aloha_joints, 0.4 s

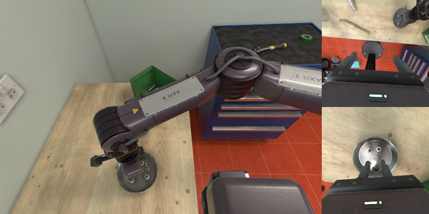R joints 90 28 -101 57 -81 6 95, 611 -243 970, 0 0 -100, 41 -91 0, 33. L joints 164 -6 -135 85 -34 78 -169, 443 -38 1328, 0 0 -100, 0 -100 0, 110. Torso joints 802. Camera 489 -67 1543, 6 -61 -79, -100 -3 -5
[2.869, -0.106, -2.362, 1.478, -0.601, 1.356, -2.954, 1.00, 1.572, 0.495, -1.760, 0.992, -1.409, 0.102, 1.655, 0.30, 0.802]

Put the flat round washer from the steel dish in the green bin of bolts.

[2.868, -0.107, -2.366, 1.475, -0.600, 1.360, -2.956, 1.00, 1.564, 0.489, -1.770, 0.986, -1.394, 0.102, 1.657, 0.30, 0.800]
